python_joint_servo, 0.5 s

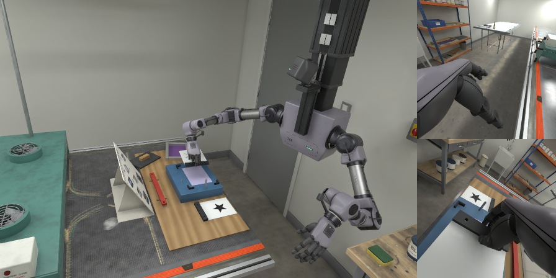R joints 0 69 100 100 -79 -59, 399 -476 175, -9 -2 -100, 38 92 -5, 22, tips 15 30 124, 22 67 126, 5 68 125, -11 40 61, -27 37 55. L joints 16 38 120 38 -78 64, 559 351 308, 30 -54 -79, -87 -50 1, 96, tips 15 12 123, 26 -105 124, 5 -106 125, -16 -106 122, -40 -102 103. Torso joints 549. Base. Camera 1353 708 1095, -59 -67 -44, -77 63 7
right.servo_j([0.000, 1.203, 1.743, 1.753, -1.378, -1.030])
right.gripper.move(0.022)
right.move_thumb(0.015, 0.030, 0.124)
right.move_index(0.022, 0.067, 0.126)
right.move_middle(0.005, 0.068, 0.125)
right.move_ring(-0.011, 0.040, 0.061)
right.move_little(-0.027, 0.037, 0.055)
left.servo_j([0.274, 0.665, 2.103, 0.667, -1.369, 1.111])
left.gripper.move(0.096)
left.move_thumb(0.015, 0.012, 0.123)
left.move_index(0.026, -0.105, 0.124)
left.move_middle(0.005, -0.106, 0.125)
left.move_ring(-0.016, -0.106, 0.122)
left.move_little(-0.040, -0.102, 0.103)
torso.move(0.549)
base.move(0.000, 0.000, 0.000)

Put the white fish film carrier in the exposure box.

right.servo_j([-0.065, 1.248, 1.767, 1.669, -1.144, -0.707])
right.gripper.move(0.008)
right.move_thumb(0.019, 0.058, 0.113)
right.move_index(0.021, 0.053, 0.121)
right.move_middle(0.005, 0.056, 0.120)
right.move_little(-0.027, 0.036, 0.055)
left.servo_j([0.274, 0.664, 2.103, 0.666, -1.369, 1.111])
